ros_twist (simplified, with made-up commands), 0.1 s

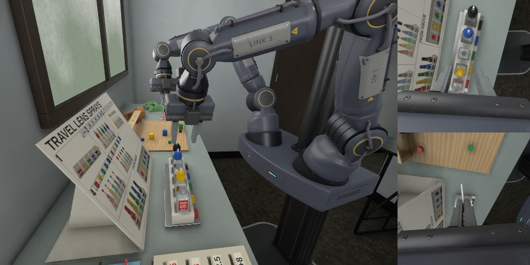R 483 -268 191, 0 31 -95, -100 0 0, 2. L 515 48 198, 0 -31 -95, -99 11 -3, 43. Base. Camera 678 508 410, -38 -85 -37, -92 39 6

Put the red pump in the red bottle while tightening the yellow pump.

right_twist: {linear: {x: 0.022, y: 0.271, z: -0.002}, angular: {x: 0.45, y: 0.01, z: 0.00}}
right_gripper: {position: 0.000}
left_twist: {linear: {x: -0.015, y: -0.017, z: 0.053}, angular: {x: -0.39, y: 0.72, z: 1.79}}
left_gripper: {position: 0.043}
cmd_vel: {linear: {x: 0.000, y: 0.000}, angular: {z: 0.00}}
